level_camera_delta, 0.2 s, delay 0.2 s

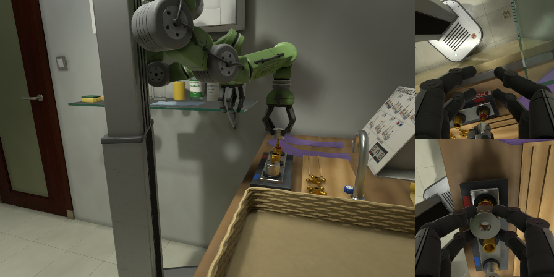R 250 216 899, 0 100 0, 92 0 -39, 20, tips 19 -18 146, 18 19 146, -18 19 146, -18 -18 146. L 93 154 1028, 0 100 0, 64 0 77, 24, tips 18 20 147, 18 -20 147, -18 -20 147, -18 20 147. Base. Camera 345, 0 26 97, 100 1 0

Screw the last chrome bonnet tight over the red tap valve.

R501538500500500500485t499507497i501485495m501488496r501513495 L500500500500500500501t500500501i500500500m500500500r500500500 B500500500
